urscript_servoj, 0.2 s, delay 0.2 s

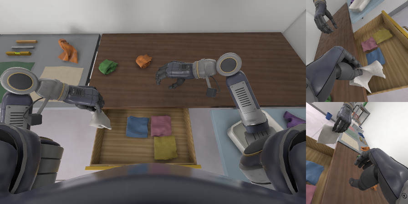R joints 58 41 -70 111 85 -73 -41, 402 -51 972, 8 38 -92, 20 90 39, 40, tips 15 19 125, 21 74 125, 4 74 125, -13 75 122, -28 77 109. L joints 92 46 -75 122 90 -102 -53, 298 230 942, 1 -1 -100, -17 99 -1, 0, tips 15 -38 126, 21 -54 127, 4 -50 127, -12 -47 122, -28 -49 109. Torso joints 572. Base. Head 0 63. Camera 95 0 1413, 45 0 -89, 0 -100 0
servoj([1.0117, 0.7228, -1.2282, 1.9445, 1.4847, -1.2729, -0.7073]) # right
rq_move(149) # right
set_thumb([0.015, 0.019, 0.125]) # right
set_index([0.021, 0.074, 0.125]) # right
set_middle([0.004, 0.074, 0.125]) # right
set_ring([-0.013, 0.075, 0.122]) # right
set_little([-0.028, 0.077, 0.109]) # right
servoj([1.6070, 0.8047, -1.3109, 2.1352, 1.5666, -1.7774, -0.9236]) # left
rq_move(255) # left
set_thumb([0.015, -0.038, 0.126]) # left
set_index([0.021, -0.054, 0.127]) # left
set_middle([0.004, -0.050, 0.127]) # left
set_ring([-0.012, -0.047, 0.122]) # left
set_little([-0.028, -0.049, 0.109]) # left
set_torso([0.572])
set_base([0.000, 0.000, 0.0000])
set_head([0.0014, 1.1010])

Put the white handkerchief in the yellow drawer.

rq_move(148) # right
set_thumb([0.015, 0.019, 0.124]) # right
set_index([0.021, 0.075, 0.125]) # right
set_little([-0.028, 0.076, 0.109]) # right
servoj([1.6479, 0.7920, -1.4596, 2.0728, 1.5174, -1.7450, -1.0952]) # left
set_thumb([0.017, -0.062, 0.117]) # left
set_index([0.020, -0.041, 0.121]) # left
set_middle([0.004, -0.042, 0.123]) # left
set_ring([-0.012, -0.048, 0.122]) # left
set_head([-0.0002, 1.1008])
